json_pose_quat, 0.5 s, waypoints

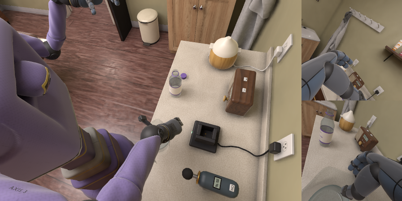R 519 -256 990, -9 18 -98, 100 7 -7, 40, tips 17 12 106, 26 68 107, 7 68 107. L 493 171 1312, 25 -95 -20, -96 -27 7, 83, tips 17 11 104, 26 -92 107, 7 -92 107. Camera 423 -484 1684, 11 49 -87, 90 -43 -13
{"right": {"position": [0.519, -0.256, 0.990], "rotation": [0.094, -0.682, -0.724, -0.037], "gripper": 0.040, "thumb": [0.017, 0.012, 0.106], "index": [0.026, 0.068, 0.107], "middle": [0.007, 0.068, 0.107]}, "left": {"position": [0.493, 0.171, 1.312], "rotation": [0.403, 0.632, -0.450, 0.485], "gripper": 0.083, "thumb": [0.017, 0.011, 0.104], "index": [0.026, -0.092, 0.107], "middle": [0.007, -0.092, 0.107]}}

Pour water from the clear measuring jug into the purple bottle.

{"right": {"position": [0.519, -0.256, 1.015], "thumb": [0.017, 0.012, 0.105], "index": [0.026, 0.068, 0.106], "middle": [0.007, 0.067, 0.106]}}
